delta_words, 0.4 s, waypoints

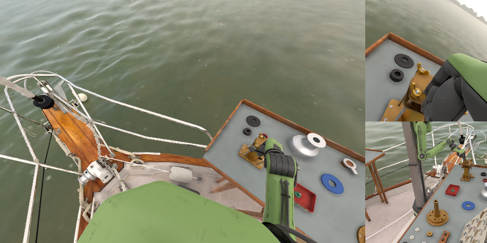R 379 582 216, 3 98 17, 70 -14 70, 0, tips 21 44 80, 14 66 128, 6 44 74, -10 40 66. Base. Camera 772, 0 84 55, 100 0 0

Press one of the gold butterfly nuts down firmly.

R right 22 up 6 away 13 tipaway 0t500500500i509456482m500500501r500500501 B500500500
